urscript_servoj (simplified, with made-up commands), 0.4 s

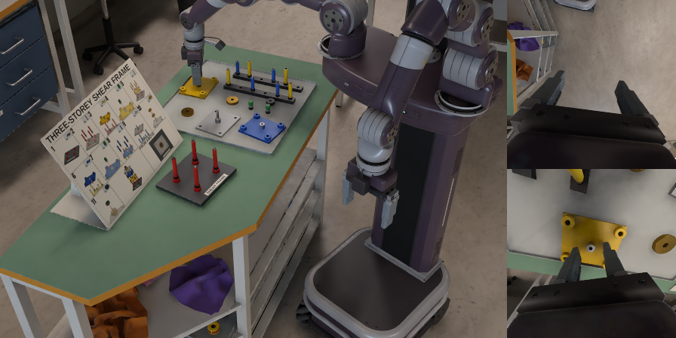R joints 80 74 22 36 0 48 -35, 155 -714 827, 0 0 -100, 71 71 0, 42. L joints 4 28 14 100 0 38 -4, 461 213 1035, 0 0 -100, 0 100 0, 94. Torso joints 792. Base. Camera 1354 778 2031, -53 -55 -65, -70 71 -2
right: servoj([1.3949, 1.2959, 0.3763, 0.6338, 0.0063, 0.8310, -0.6164])
right: rq_move(141)
left: servoj([0.0641, 0.4884, 0.2485, 1.7371, 0.0000, 0.6687, -0.0642])
left: rq_move(0)
set_torso([0.792])
set_base([0.000, 0.000, 0.0000])

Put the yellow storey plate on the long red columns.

right: servoj([1.3949, 1.3747, 0.3476, 0.5876, 0.0064, 0.8241, -0.6164])
set_base([0.000, 0.000, -0.0003])
